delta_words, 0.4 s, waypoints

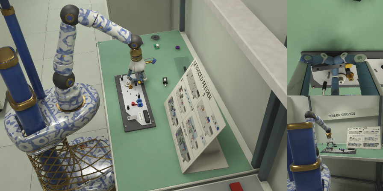R -94 1081 1314, 2 100 -1, -34 0 -94, 6, tips 0 -9 129, 7 0 129, -15 9 130. Base. Camera 1093, -4 67 74, 100 7 0

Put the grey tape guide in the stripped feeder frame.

R down 9 away 1 tipaway 0 close 6t500509494i485495488m520488487 B500500500
